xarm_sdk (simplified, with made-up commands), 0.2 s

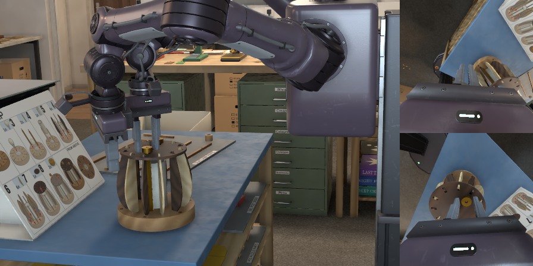R 455 56 191, 0 0 -100, 77 64 0, 32. L 468 234 200, 6 -19 -98, 55 -81 19, 8. Base. Camera -27 1445 574, 24 -94 -24, -97 -24 -4
right.set_servo_cartesian([455.4, 55.9, 191.2, 179.9, 0.2, 129.7])
right.set_gripper_position(248)
left.set_servo_cartesian([468.3, 234.3, 199.8, 169.1, 3.2, 33.4])
left.set_gripper_position(62)
base.move(0.0, 0.0, 0.0)

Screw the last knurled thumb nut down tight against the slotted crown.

right.set_servo_cartesian([454.7, 56.0, 191.4, 180.0, 0.1, 139.6])
right.set_gripper_position(108)
left.set_servo_cartesian([468.3, 234.4, 199.4, 169.2, 3.1, 33.4])
left.set_gripper_position(70)
base.move(0.0, 0.1, 0.0)
